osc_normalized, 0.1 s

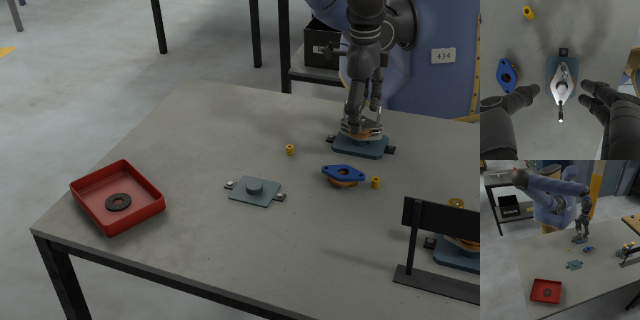R 469 -410 88, 0 1 -100, -81 58 0, 72, tips 0 -48 175, 15 47 176, -15 47 176. Base. Camera 1474 -818 773, -80 10 -59, 19 98 -8

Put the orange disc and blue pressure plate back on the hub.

[0.011, -0.011, 0.099, 0.000, 0.000, 0.000, 0.07, 0.000, 0.000, 0.000, 0.000, 0.000, 0.000, 0.000, 0.000, 0.000, 0.000, 0.000, 0.000]
